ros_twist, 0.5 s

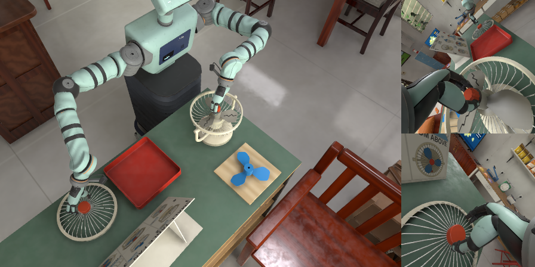R 415 -735 93, 0 0 -100, 23 -97 0, 58, tips 13 4 105, 18 75 106, 3 75 106. L 489 -91 180, 0 1 -100, -39 92 1, 24, tips 13 -22 104, 18 -58 105, 3 -59 105. Base. Camera 1000 -687 1230, -38 37 -85, 69 72 1

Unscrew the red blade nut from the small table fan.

right_twist: {linear: {x: 0.000, y: -0.001, z: -0.001}, angular: {x: 0.00, y: 0.00, z: 0.00}}
right_gripper: {position: 0.058}
right_thumb: {thumb_x: 0.000, thumb_y: 0.000, thumb_z: 0.000}
right_index: {index_x: 0.000, index_y: 0.000, index_z: 0.000}
right_middle: {middle_x: 0.000, middle_y: 0.000, middle_z: 0.000}
left_twist: {linear: {x: 0.002, y: -0.004, z: 0.000}, angular: {x: 0.01, y: 0.01, z: 2.10}}
left_gripper: {position: 0.009}
left_thumb: {thumb_x: 0.000, thumb_y: 0.000, thumb_z: 0.000}
left_index: {index_x: 0.000, index_y: 0.000, index_z: 0.000}
left_middle: {middle_x: 0.000, middle_y: 0.000, middle_z: 0.000}
cmd_vel: {linear: {x: 0.000, y: 0.000}, angular: {z: 0.000}}
